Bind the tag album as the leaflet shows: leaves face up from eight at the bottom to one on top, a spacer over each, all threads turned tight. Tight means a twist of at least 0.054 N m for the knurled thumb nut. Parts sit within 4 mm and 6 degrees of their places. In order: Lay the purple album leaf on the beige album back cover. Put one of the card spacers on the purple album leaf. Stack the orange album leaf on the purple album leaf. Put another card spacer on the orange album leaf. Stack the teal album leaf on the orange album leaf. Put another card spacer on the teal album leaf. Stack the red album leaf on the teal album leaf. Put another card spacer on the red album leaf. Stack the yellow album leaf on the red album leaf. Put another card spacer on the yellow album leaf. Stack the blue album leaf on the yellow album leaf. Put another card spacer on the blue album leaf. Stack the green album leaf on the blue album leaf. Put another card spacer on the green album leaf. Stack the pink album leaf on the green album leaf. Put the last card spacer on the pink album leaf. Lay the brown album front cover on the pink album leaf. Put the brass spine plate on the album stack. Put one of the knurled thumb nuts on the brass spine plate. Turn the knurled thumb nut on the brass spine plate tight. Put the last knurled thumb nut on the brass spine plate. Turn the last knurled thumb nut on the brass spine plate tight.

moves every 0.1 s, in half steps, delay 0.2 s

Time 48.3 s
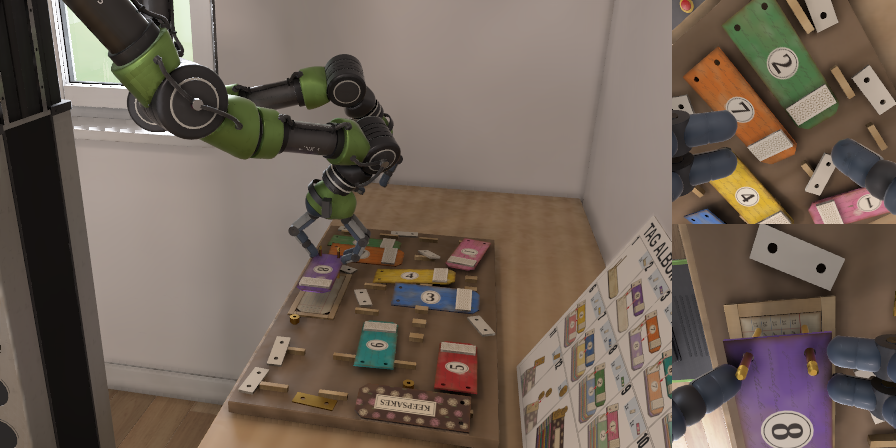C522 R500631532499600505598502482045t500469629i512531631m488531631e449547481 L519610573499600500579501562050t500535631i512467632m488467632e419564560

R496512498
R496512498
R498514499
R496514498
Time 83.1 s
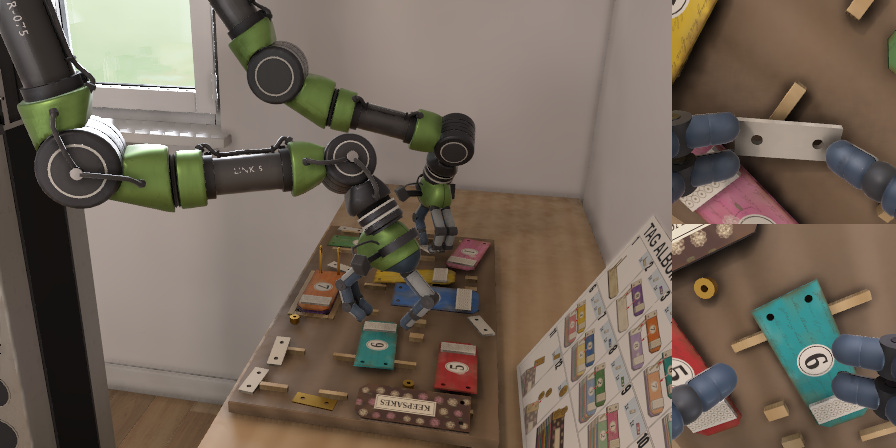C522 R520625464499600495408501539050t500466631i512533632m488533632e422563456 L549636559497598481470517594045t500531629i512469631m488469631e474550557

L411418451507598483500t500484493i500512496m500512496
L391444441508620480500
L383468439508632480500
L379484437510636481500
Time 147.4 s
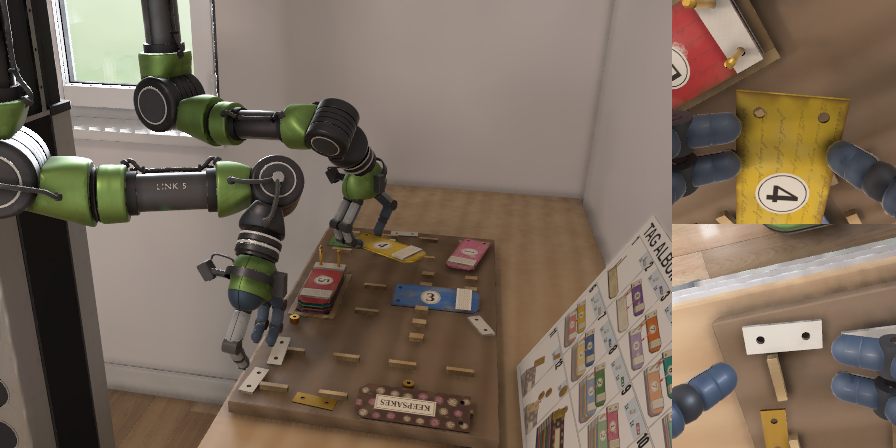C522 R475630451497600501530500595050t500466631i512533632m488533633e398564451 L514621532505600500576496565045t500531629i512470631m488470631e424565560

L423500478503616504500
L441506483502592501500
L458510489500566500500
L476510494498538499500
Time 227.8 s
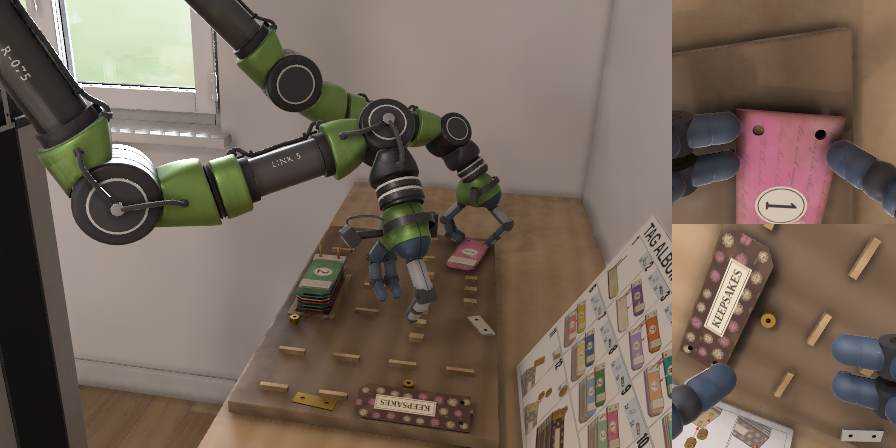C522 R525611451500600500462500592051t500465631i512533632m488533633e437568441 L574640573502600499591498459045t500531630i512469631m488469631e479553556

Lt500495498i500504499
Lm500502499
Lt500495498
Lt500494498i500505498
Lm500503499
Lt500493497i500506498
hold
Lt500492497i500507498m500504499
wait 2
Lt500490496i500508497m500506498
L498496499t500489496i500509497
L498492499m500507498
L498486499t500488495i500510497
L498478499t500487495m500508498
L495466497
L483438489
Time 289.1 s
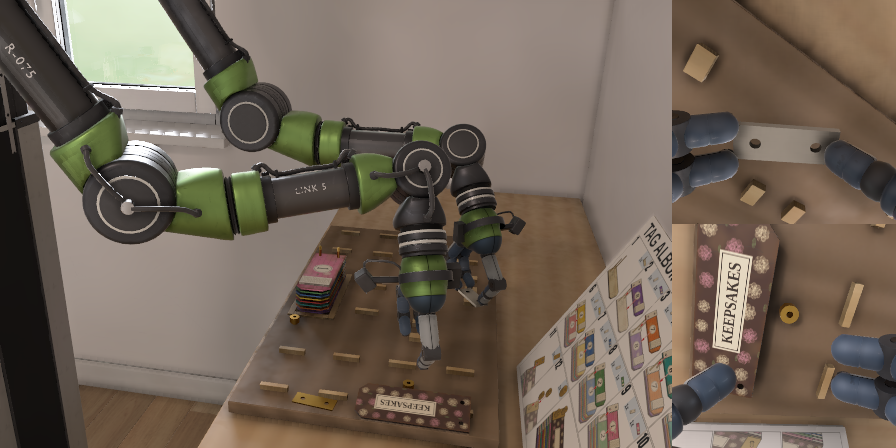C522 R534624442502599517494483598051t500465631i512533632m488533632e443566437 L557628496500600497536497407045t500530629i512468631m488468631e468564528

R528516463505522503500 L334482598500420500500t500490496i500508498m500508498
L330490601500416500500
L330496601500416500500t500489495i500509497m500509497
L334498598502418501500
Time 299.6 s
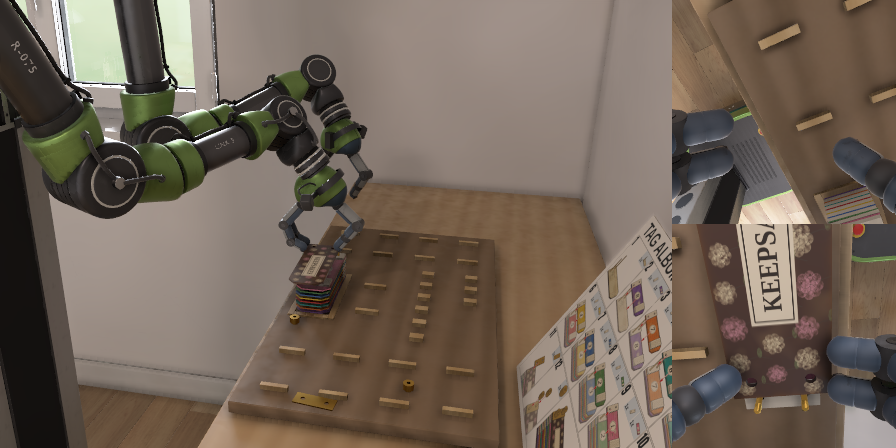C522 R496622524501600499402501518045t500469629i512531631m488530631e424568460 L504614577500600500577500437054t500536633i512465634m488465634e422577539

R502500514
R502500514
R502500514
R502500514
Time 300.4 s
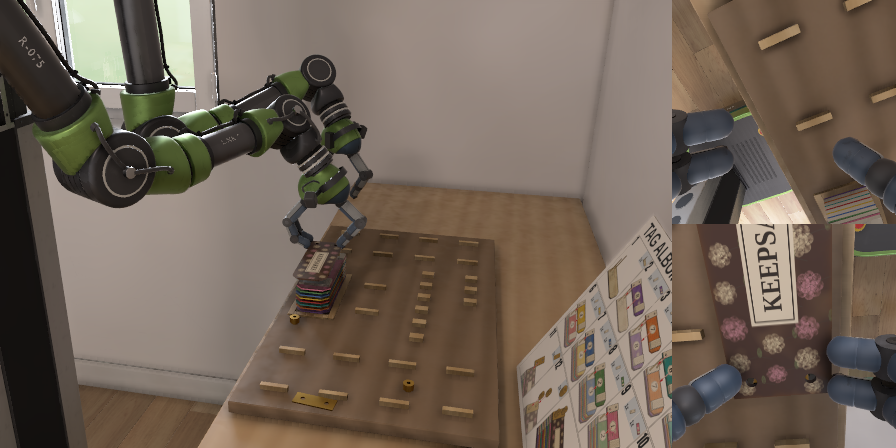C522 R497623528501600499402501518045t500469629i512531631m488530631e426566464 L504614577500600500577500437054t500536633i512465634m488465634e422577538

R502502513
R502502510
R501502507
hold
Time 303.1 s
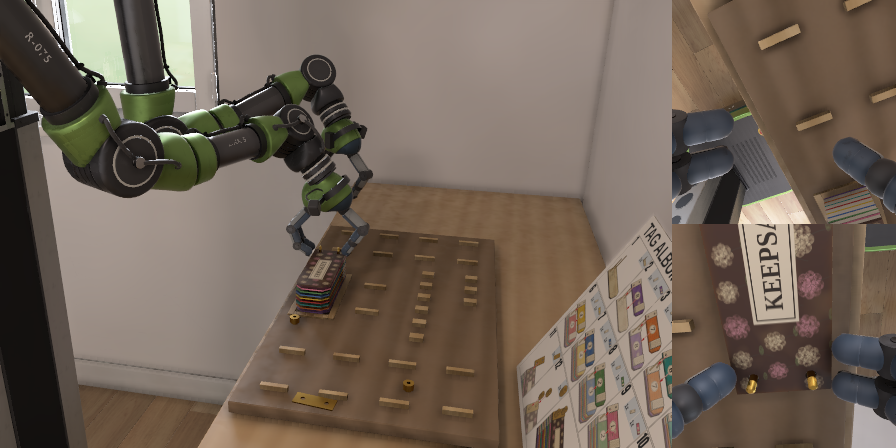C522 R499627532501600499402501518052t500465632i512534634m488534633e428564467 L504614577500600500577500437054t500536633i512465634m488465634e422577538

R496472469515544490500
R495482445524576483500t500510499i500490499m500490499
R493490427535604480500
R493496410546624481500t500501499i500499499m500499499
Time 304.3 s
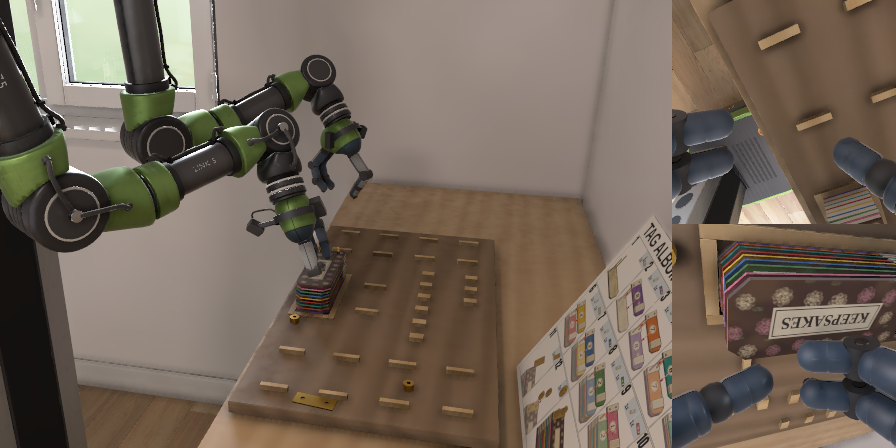C522 R497622504537588529501469595012t500486626i512515629m488515629e415574445 L504614577500600500577500437054t500536633i512465634m488465634e422577539

R495498402561624530500
R495498405559624533500
R494498404557624537500
R495498405553624541500
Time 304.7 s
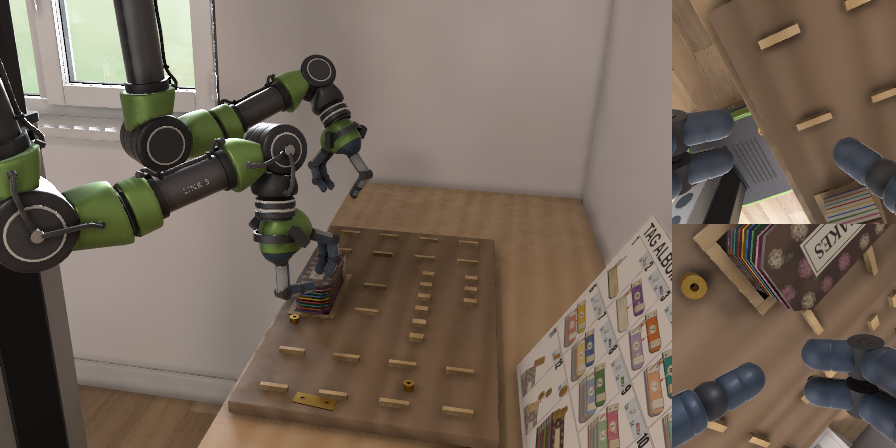C522 R497622489547583529561446558020t500481629i512518630m488518630e410576436 L504614577500600500577500437054t500536633i512465634m488465634e422577539

R495498405549626544500
R496498408546628546500
R496498408542630549500
R495498407537632551500
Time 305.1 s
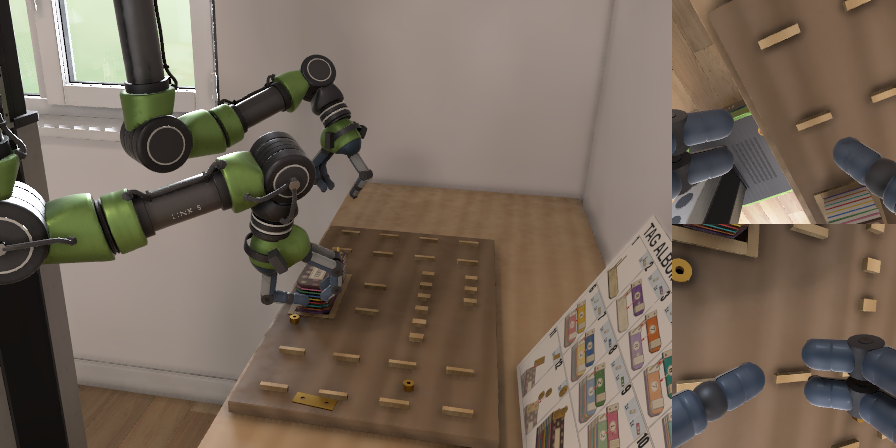C522 R496622475547585522588454490020t500481629i512518630m488518630e405577431 L504614577500600500577500437054t500536633i512465634m488465634e422577539

R497498406531634552500
R497500406526636554500
R498506409521638554500
R499524411513634552500
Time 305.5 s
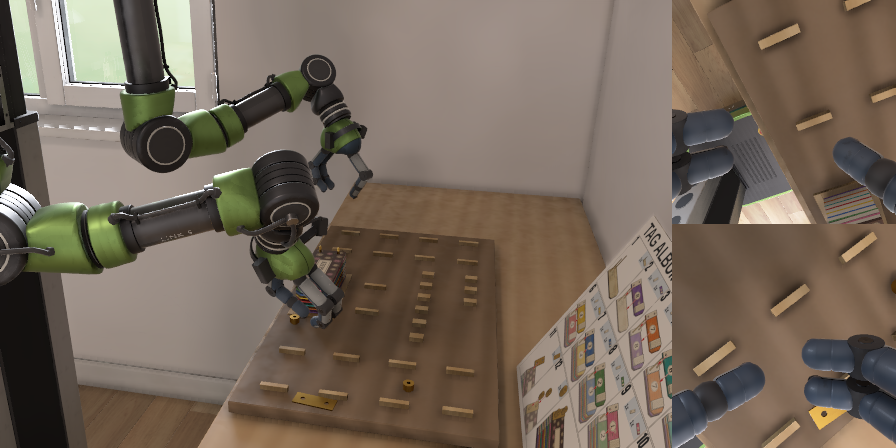C522 R496622460535593511565484426020t500481629i512518630m488518630e403577429 L504614577500600500577500437054t500536633i512465634m488465634e422577539

R499542420508626549500
R498548436505600539500
R498542456501570528500
R498528474500540513500
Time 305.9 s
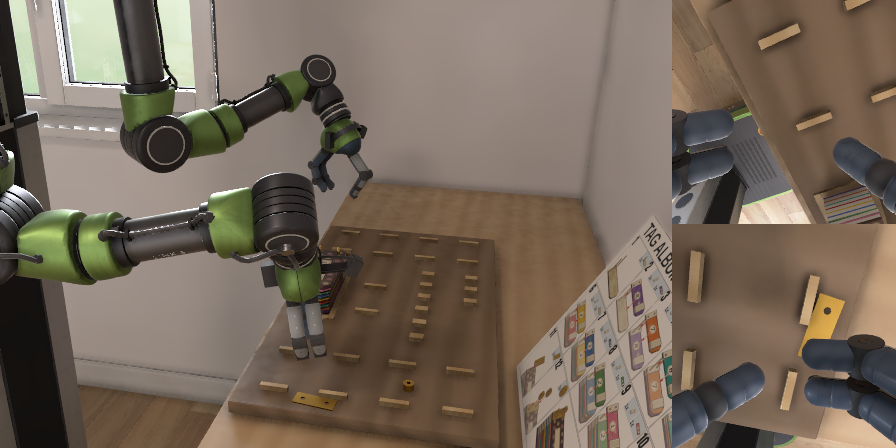C522 R496625446511599503502503400020t500481629i512518630m488518630e403577428 L504614577500600500577500437054t500536633i512465634m488465634e422577539

hold
R497506494499508502500
hold
hold
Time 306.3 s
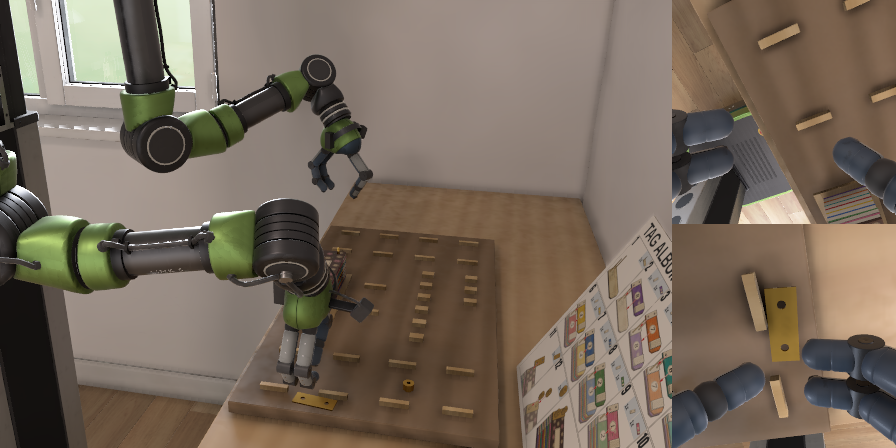C522 R495631440500600502471502404020t500481629i512518630m488518630e404577428 L504614577500600500577500437054t500536633i512465634m488465634e422577539

hold
R498502499
R498504499
R500514500497500501500
R500524500495500502500
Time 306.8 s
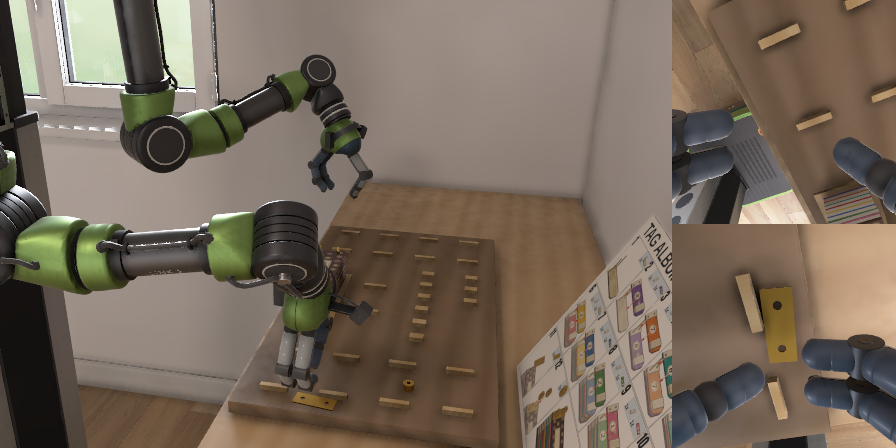C522 R495631440500600502470502405020t500481629i512518630m488518630e404577428 L504614577500600500577500437054t500536633i512465634m488465634e422577539

R500534500
R500540500
R498542499
R498538499
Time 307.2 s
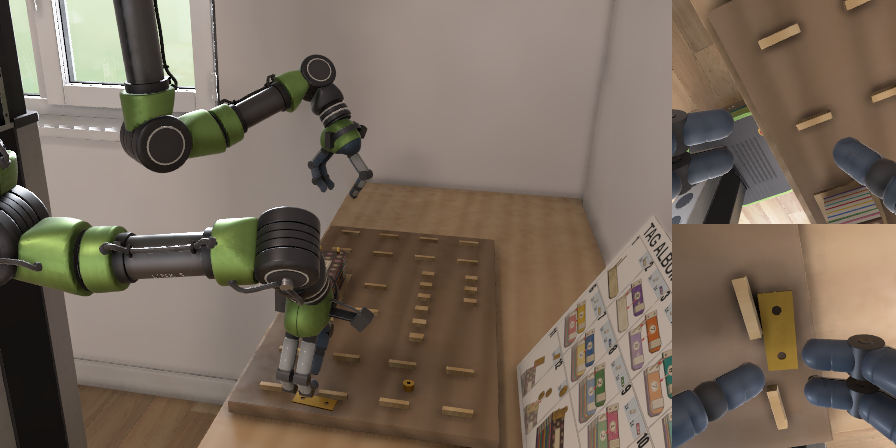C522 R495634440499600500470500405020t500481629i512518630m488518630e404577428 L504614577500600500577500437054t500536633i512465634m488465634e422577539

R496530498
R496520498
R498510499
hold
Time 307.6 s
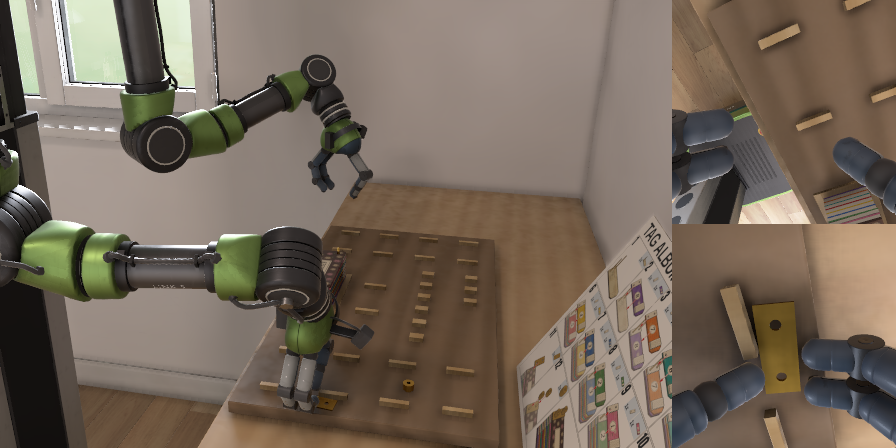C522 R495640440499600499470499405020t500481629i512518630m488518630e405577428 L504614577500600500577500437054t500536633i512465634m488465634e422577539

Rt500499501
Rt500503501i500496500m500496500
Rt500504501i500495500m500495500
Ri500495500m500495500
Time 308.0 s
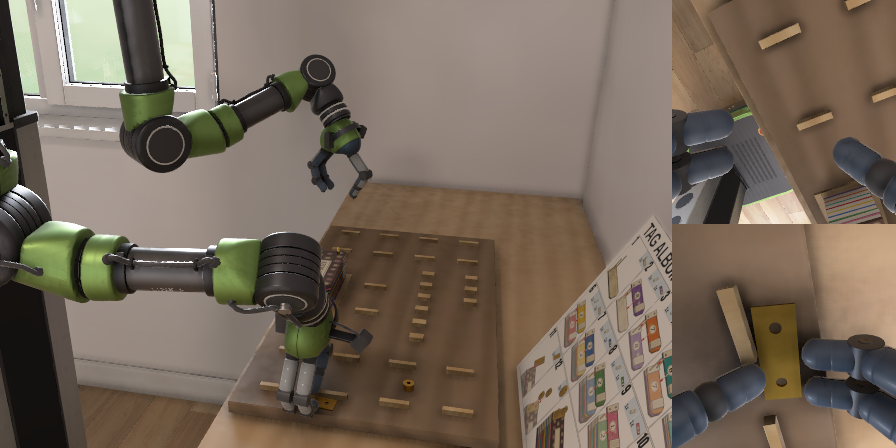C522 R495641440499600500470499405019t500482628i512518630m488518630e405577428 L503614577500600500577500437054t500536633i512465634m488465634e422577539

Rt500504500i500495500m500495500
Rt500500501i500499500m500499500
Rt500503498i500498498m500498498
Rt500506496i500496497m500496497
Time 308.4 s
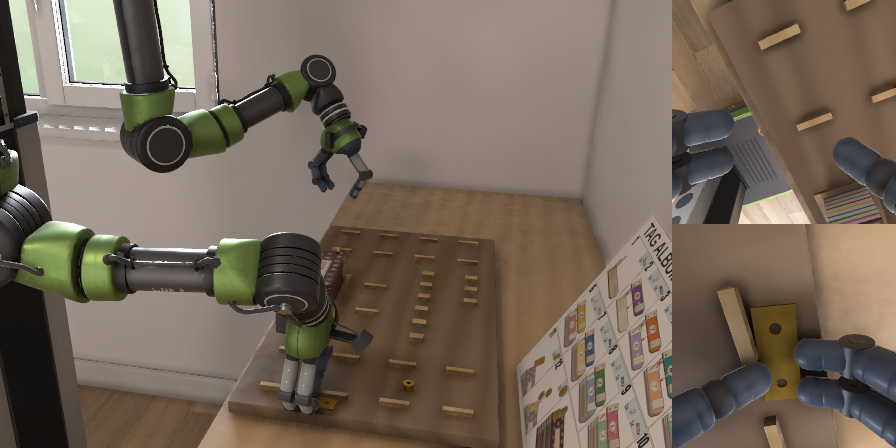C522 R495641440499600500470499405012t500485630i512514631m488514631e405577428 L504614577500600500577500437054t500536633i512465634m488465634e422577539

Rt500507496i500495497m500495497
hold
hold
hold
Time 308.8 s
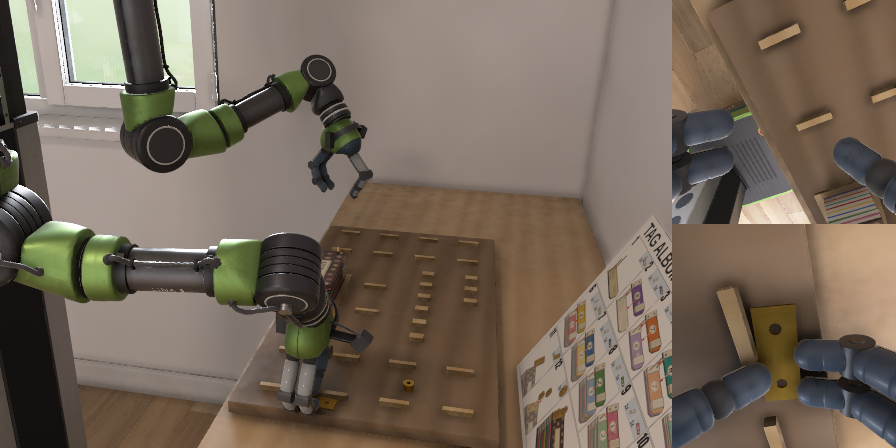C522 R495642440499600500470499405012t500485629i512514631m488514631e405577428 L504614577500600500577500437054t500536633i512465634m488465634e422577539

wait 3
R498498499t500510494i500492496m500492496
R498496499t500513492i500490495m500490495
R498492499
R498488499t500512493i500491495m500491495
R498478499t500509494i500493496m500493496
R498464504
R499434520500498500500
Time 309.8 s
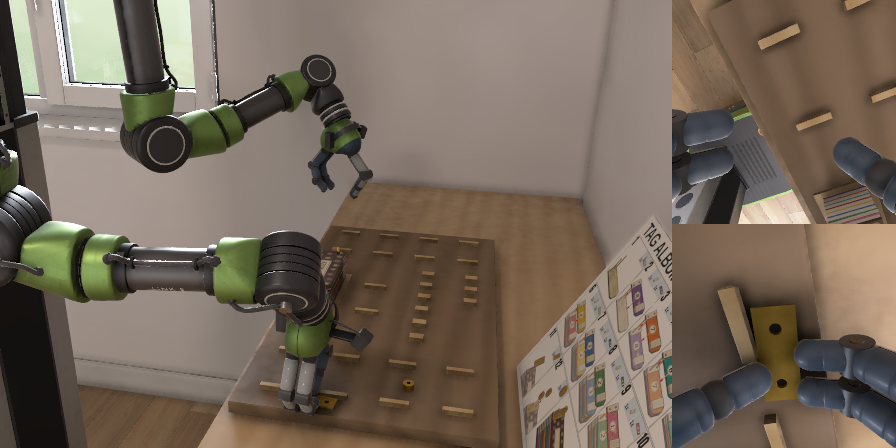C522 R495641440499600499470499405012t500485629i512514631m488514631e405577428 L504614577500600500577500437054t500536633i512465634m488465634e422577539

R497408544
R496398586500496500500
R493408625502496501500
R494434659503494499500t500511494i500492496m500492496
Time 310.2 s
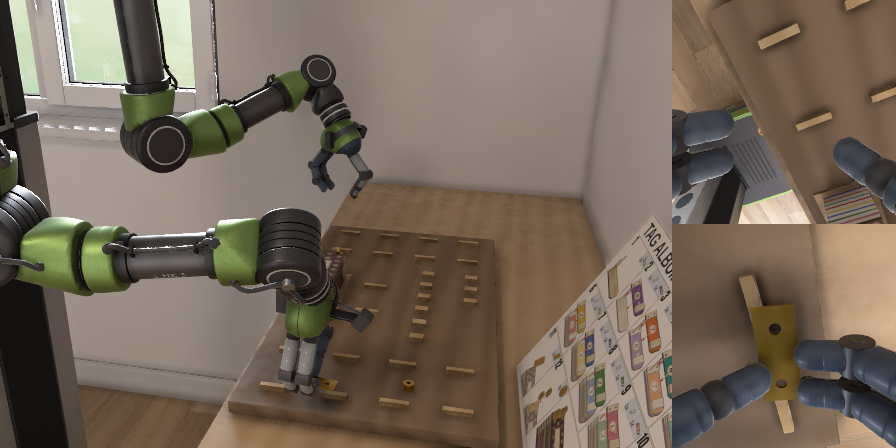C522 R495633442499600499470499405012t500485629i512514631m488514631e404577428 L504614577500600500577500437054t500536633i512465634m488465634e422577539

R493462681503494499500t500512493i500491495m500491495
R491482694503492499500t500513492i500490495m500490495
R491494698
R492498701503492499500
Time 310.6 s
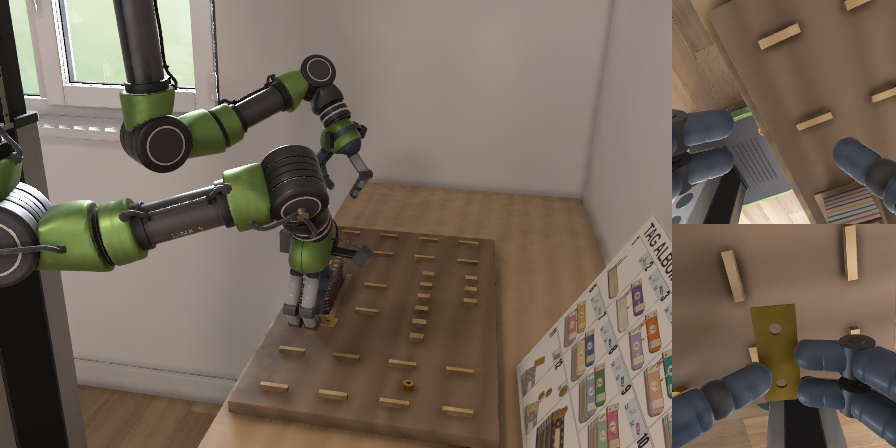C522 R495621464499600499473499404012t500485629i512514631m488514631e407577430 L503614577500600500577500437054t500536633i512465634m488465634e422577539

R492498701
R491498703504492500500
R491498698504492500500
R491500685
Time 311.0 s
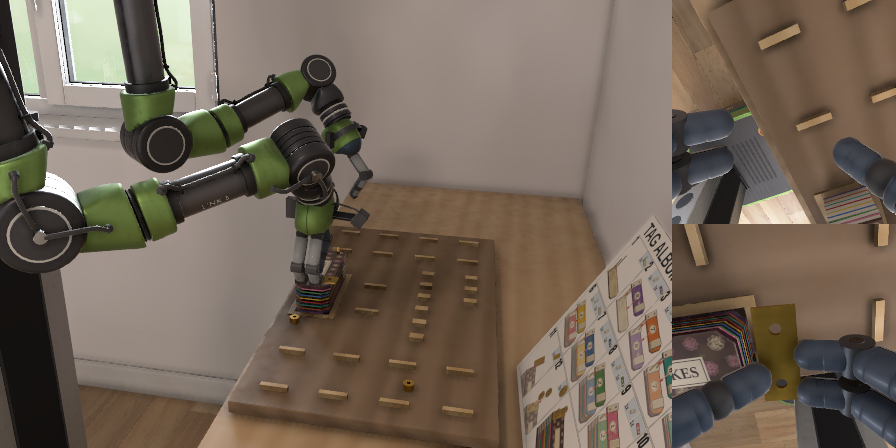C522 R495620495499600499476499403012t500485629i512514631m488514631e415575437 L504614577500600500577500437054t500536633i512465634m488465634e422577539

R492500663504494497500
R493506621
R496512581
R497512544503498499500
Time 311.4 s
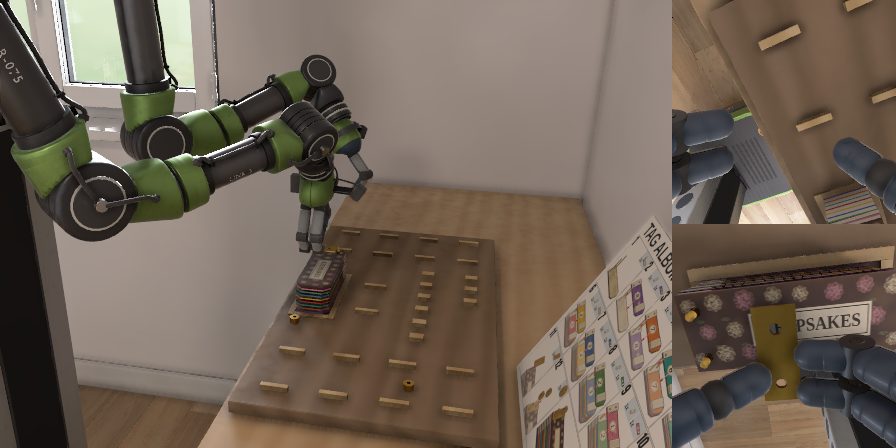C522 R494621524499600500480500402012t500485629i512514631m488514631e425571451 L504614577500600500577500437054t500536633i512465634m488465634e422577539

hold
Rt500510495i500492496m500492496
Rt500509495
R498500499
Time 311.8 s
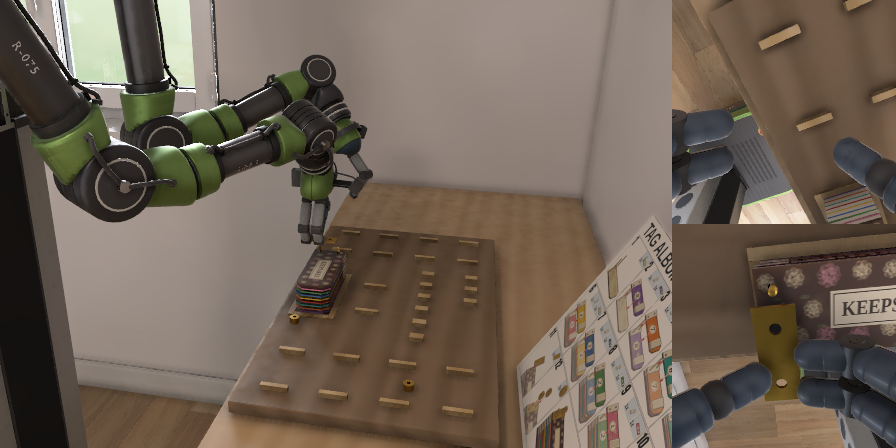C522 R494622534500600501481501402012t500485629i512514631m488514631e428568457 L504614577500600500577500437054t500536633i512465634m488465634e422577538

hold
hold
R502500496
R507500495
R510500494
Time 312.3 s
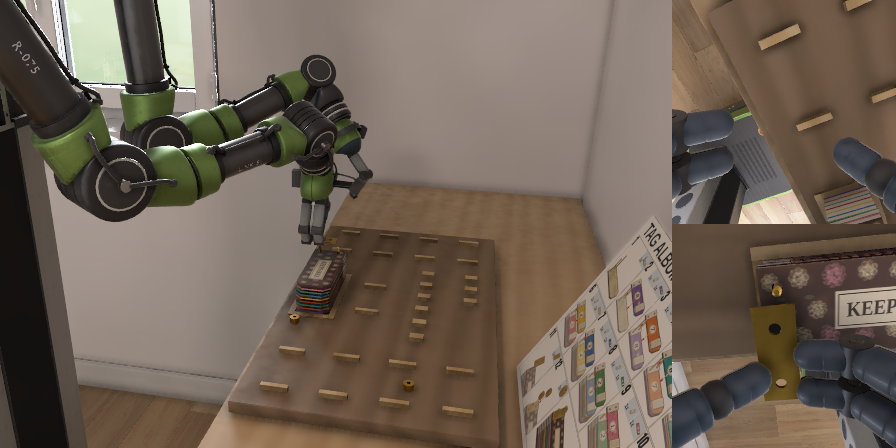C522 R494622535500600501482501402012t500485629i512514631m488514631e428568457 L504614577500600500577500437054t500536633i512465634m488465634e422577538

R512502495
R512502495
R512504495
R511504497
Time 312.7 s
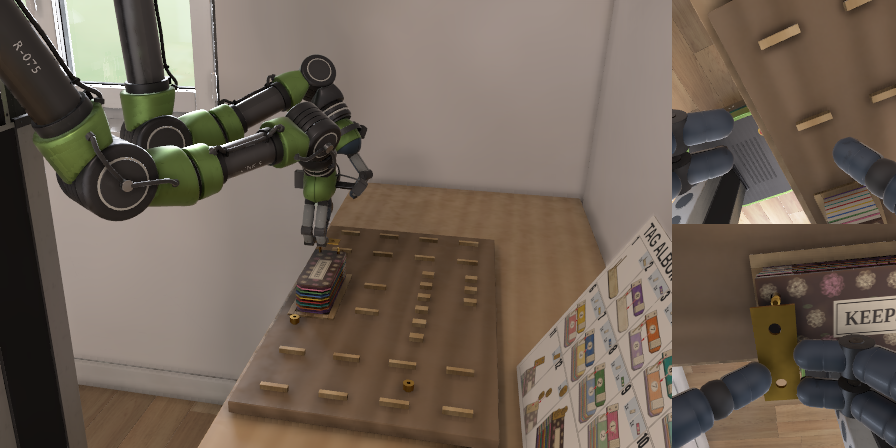C522 R495623534500600501481501402012t500485629i512514631m488514631e429568457 L504614577500600500577500437054t500536633i512465634m488465634e422577538

R506506497
R504508497
R499510497
R499510497
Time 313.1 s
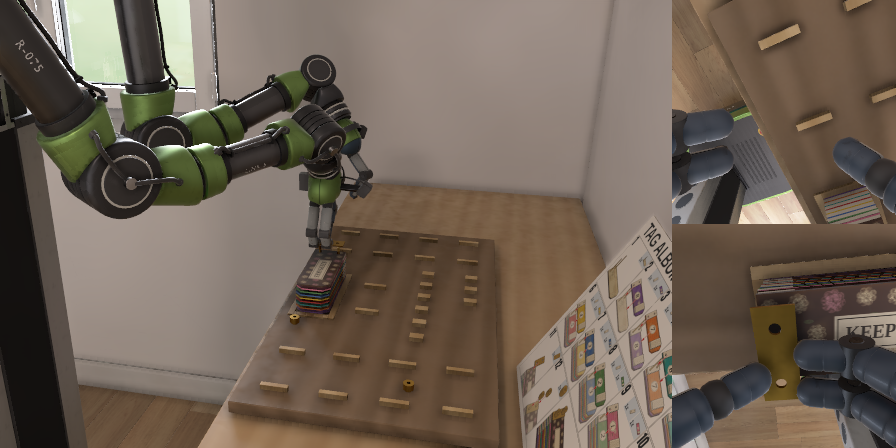C522 R497624534500600501482501402012t500485629i512514631m488514631e430567457 L504614577500600500577500437054t500536633i512465634m488465634e422577538

R499512497
R499512497
R496512498
R496510498
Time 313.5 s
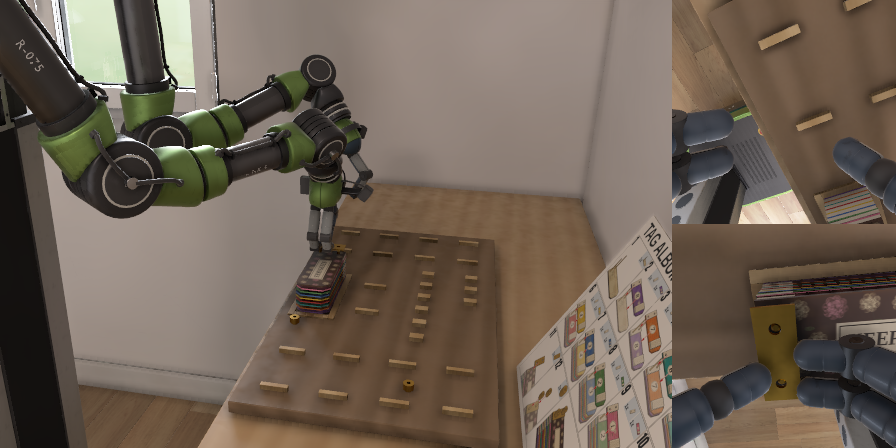C522 R498626534500600501481501402012t500485629i512514631m488514631e430567457 L504614577500600500577500437054t500536633i512465634m488465634e422577538

hold
hold
hold
Ri500493496m500493496 L496498500
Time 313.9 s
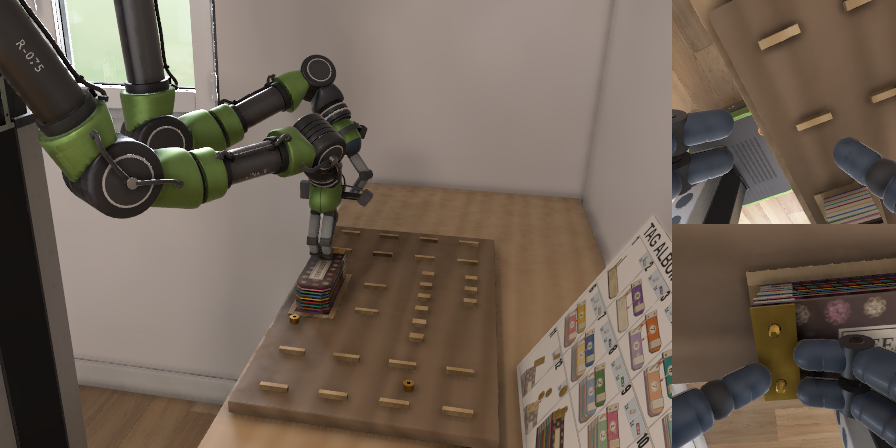C522 R498627533500600501481501402012t500485629i512514631m488514631e430567457 L504614577500600500577500437054t500536633i512465634m488465634e422577538

R498500499t500504498i500497499m500497499 L486498509500496500500
Rt500499500i500500501m500500501 L473498522500494500500
Rt500498500i500502500m500502500 L449498546500486500500
R498496499t500497500i500503500m500503500 L431498563500482500500
R498492499t500496500i500505499m500505499 L429498562500482500500
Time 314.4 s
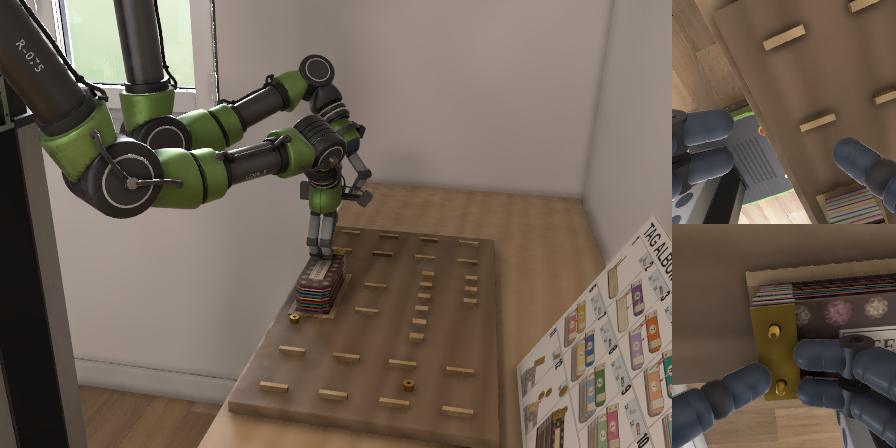C522 R498628533500600501481501402012t500485629i512514631m488514631e430567457 L502614578500600500578500438054t500536633i512465634m488465634e421577538

R498488499i500504500 L442498551500484500500
R497478496504500497500t500498500i500503500m500503500 L464498531
R499470493508496493500 L481498515
R503470477516482482500
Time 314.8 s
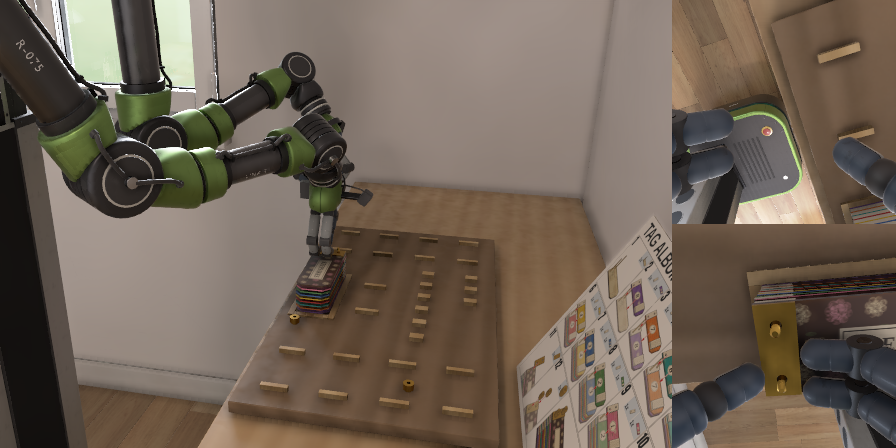C522 R498627534500600501481501402020t500481629i512518630m488518630e430567457 L493614588500600499583499445054t500536633i512465634m488465634e419577537

R509474457522464471500
R518484426521438459500
R529492402515414449500 L496498498
R536496383505396444500
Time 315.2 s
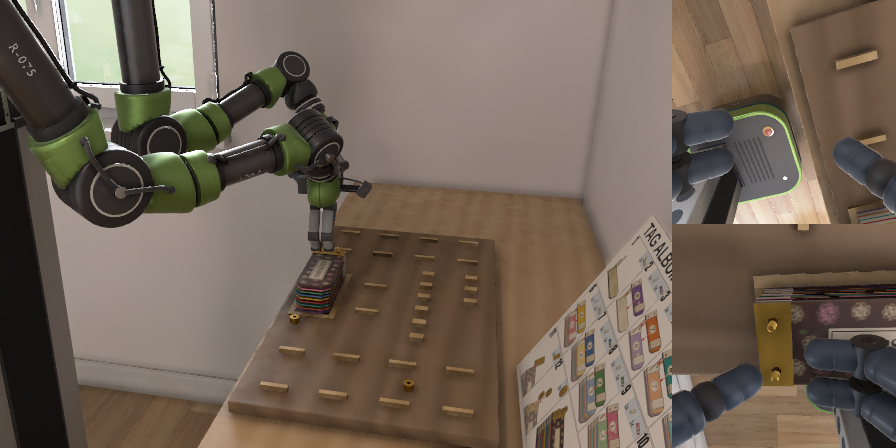C522 R499623531507599508489509401022t500480629i512519631m488519631e427570453 L491614590500600499585500447054t500536633i512465634m488465634e419577537

R541498375492386442500
R544498372479382441500
R545498370469382443500
R544500368457384444500
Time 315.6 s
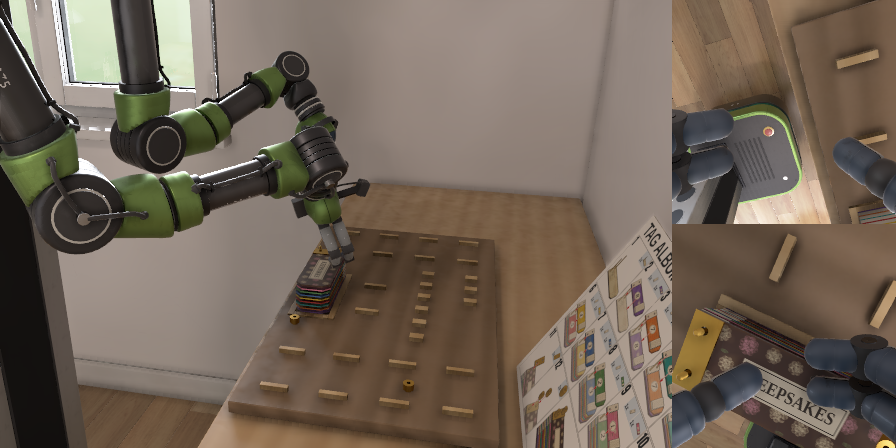C522 R504622515527594521540509409022t500480629i512519631m488519631e422573443 L490614590500600500585500447054t500536633i512465634m488465634e419577537

R544500365448386448500
R544500365440390451500
R545498366433392456500
R545498366428394460500
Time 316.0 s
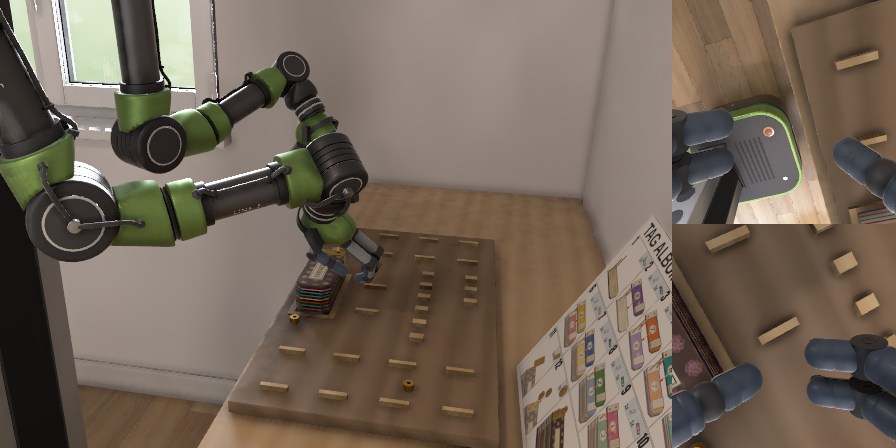C522 R512622495541588525583475451022t500480629i512519631m488519631e424573439 L491614590500600500585500447054t500536633i512465634m488465634e419577537

R547498367423394466500
R548500365420392481500
R549504368418390498500
R550520375424394524500
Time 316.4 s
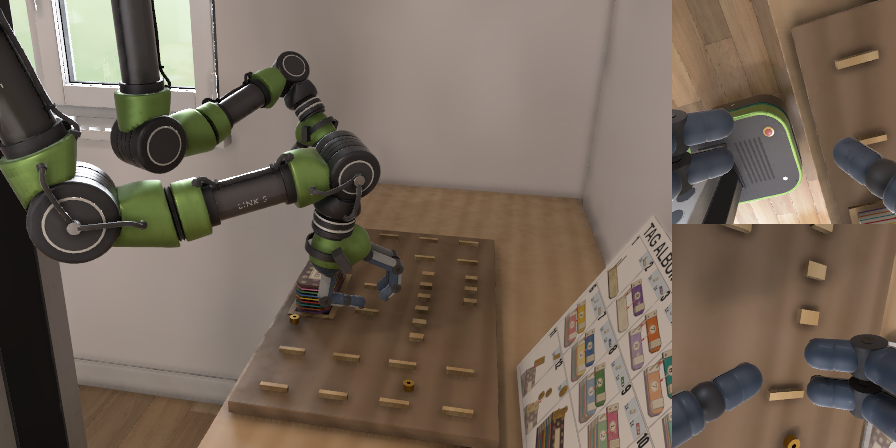C522 R519622475549585521584448515022t500480629i512519631m488519631e425573438 L491614590500600500585500447054t500536633i512465634m488465634e419577537

R545538388433400546500
R538544414449422563500
R530540439466444570500
R517524464478468554500
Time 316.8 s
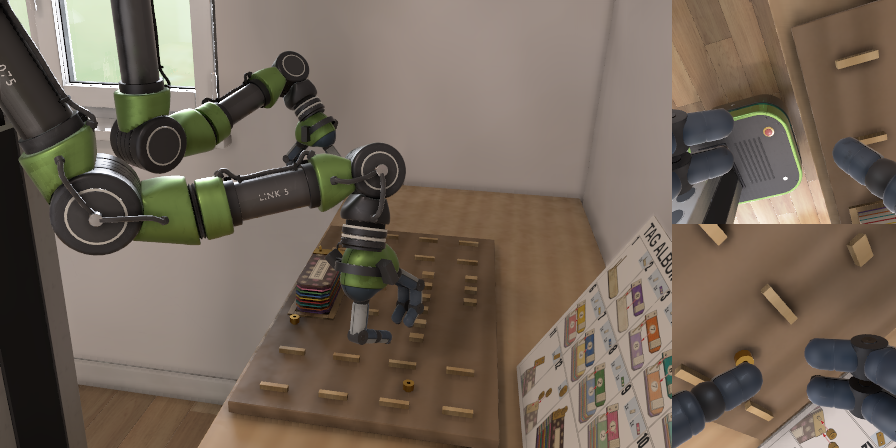C522 R526625455534593511559470575022t500480629i512519631m488519631e434570439 L490614590500600500585500447054t500536633i512465634m488465634e419577537

hold
hold
hold
hold
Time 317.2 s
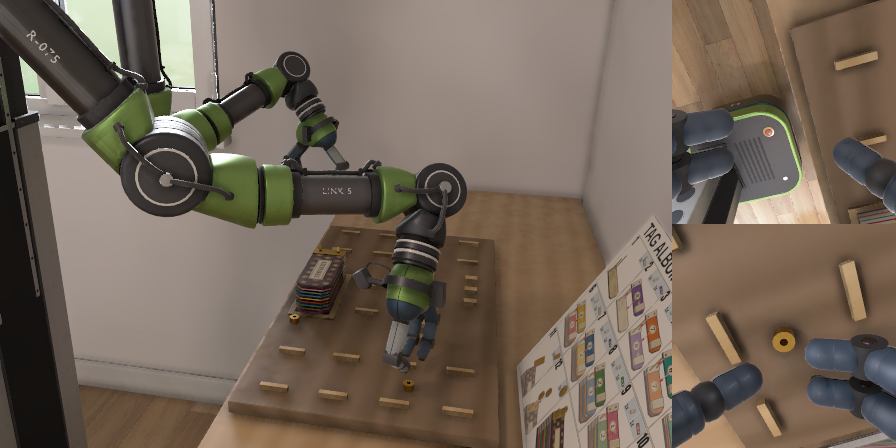C522 R529631448502600501544498590022t500480629i512519631m488519631e453559442 L491614590500600500585500447054t500536633i512465634m488465634e419577537

hold
R500504500500500500500
R500510500
R498522499
